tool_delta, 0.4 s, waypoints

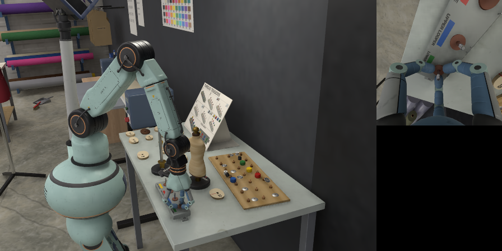R -65 756 1128, 0 100 -1, 94 1 34, 18, tips 0 -18 132, 14 8 133, -15 8 132. Base. Camera 782, -2 35 94, 100 5 0

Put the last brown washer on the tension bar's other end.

R500500503500500500485t500503498i494497496m506497496
